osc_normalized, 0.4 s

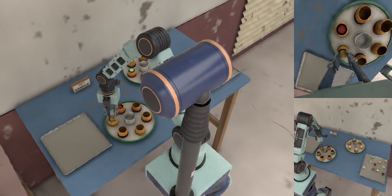R 479 78 72, 0 0 -100, -75 -66 0, 26. Base. Camera -346 497 1217, 52 -41 -75, -63 -78 -1

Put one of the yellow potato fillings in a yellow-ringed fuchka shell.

[0.001, -0.004, -0.037, 0.000, 0.000, 0.000, 0.63, 0.000, 0.000, 0.000]
